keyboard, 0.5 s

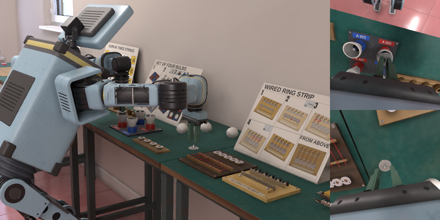R 122 560 1810, -1 100 0, -54 -1 84, 29. L -196 506 2100, 0 100 0, -54 0 84, 8. Base. Camera 603, 0 24 97, 100 -1 0

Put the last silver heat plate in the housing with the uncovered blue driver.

R> d1 f16 L> d1 f5 x8
